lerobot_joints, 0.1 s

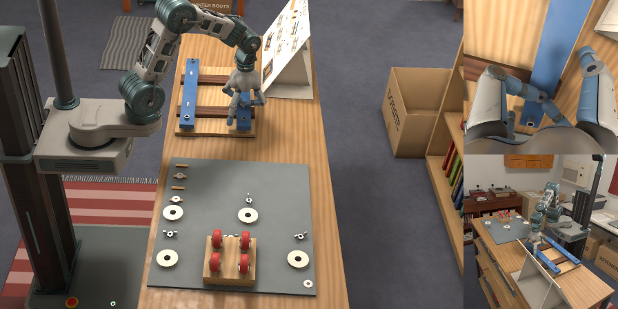R joints -3 -28 20 110 1 50 59, 539 192 50, 0 -2 -100, 88 -48 1, 13, tips 0 -16 127, 98 0 155, 0 16 127, -97 0 156. Torso joints 589. Base. Camera 496 -1463 1308, 0 75 -67, 100 2 2
{"j1.pos": -2.9, "j2.pos": -28.3, "j3.pos": 20.1, "j4.pos": 110.2, "j5.pos": 1.2, "j6.pos": 50.4, "j7.pos": 58.9, "grip.pos": 8, "thumb_x.pos": 0.0, "thumb_y.pos": -16.1, "thumb_z.pos": 126.6, "index_x.pos": 97.7, "index_y.pos": 0.0, "index_z.pos": 155.4, "middle_x.pos": 0.0, "middle_y.pos": 16.4, "middle_z.pos": 126.8, "ring_x.pos": -96.9, "ring_y.pos": 0.0, "ring_z.pos": 155.6, "t1.pos": 588.5, "forward.pos": 0.0, "left.pos": 0.0, "turn_left.pos": 0.0}

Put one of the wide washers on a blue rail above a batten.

{"j1.pos": -2.8, "j2.pos": -28.3, "j3.pos": 20.0, "j4.pos": 110.3, "j5.pos": 1.2, "j6.pos": 50.3, "j7.pos": 58.8, "grip.pos": 0, "thumb_x.pos": 0.0, "thumb_y.pos": -14.3, "thumb_z.pos": 125.6, "index_x.pos": 97.8, "index_y.pos": 0.0, "index_z.pos": 155.3, "middle_x.pos": 0.0, "middle_y.pos": 13.9, "middle_z.pos": 124.5, "ring_x.pos": -97.0, "ring_y.pos": 0.0, "ring_z.pos": 155.6, "t1.pos": 588.5, "forward.pos": 0.0, "left.pos": 0.0, "turn_left.pos": 0.0}
